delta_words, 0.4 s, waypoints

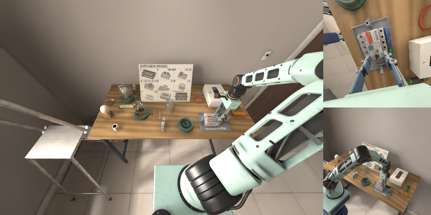R 397 601 431, 1 100 0, -1 0 100, 44. Base. Head 0 50. Camera 687, 0 77 64, 100 0 0

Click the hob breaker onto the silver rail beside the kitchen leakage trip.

R left 2 down 14 away 2 tipaway 0 close 8 B500500500
